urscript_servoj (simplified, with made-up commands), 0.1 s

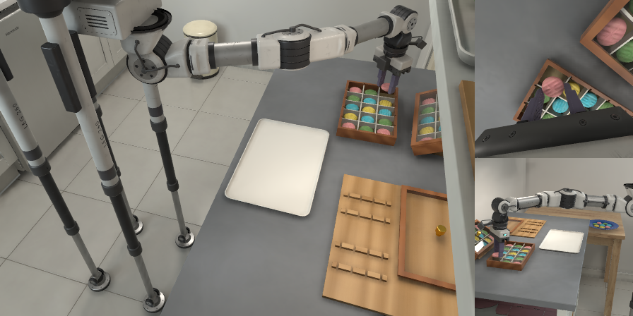R joints -10 95 -98 40 -81 85 5, 854 364 58, 5 5 -100, 71 -70 0, 39. Torso joints 636. Base. Camera 738 -783 758, -24 68 -69, 95 31 -2
servoj([-0.1811, 1.6556, -1.7027, 0.7040, -1.4214, 1.4848, 0.0868])
rq_move(164)
set_torso([0.636])
set_base([0.000, 0.000, 0.0000])

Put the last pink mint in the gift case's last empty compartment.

servoj([-0.1911, 1.6465, -1.7072, 0.6881, -1.4279, 1.4717, 0.0819])
rq_move(167)
set_base([0.000, 0.000, -0.0001])
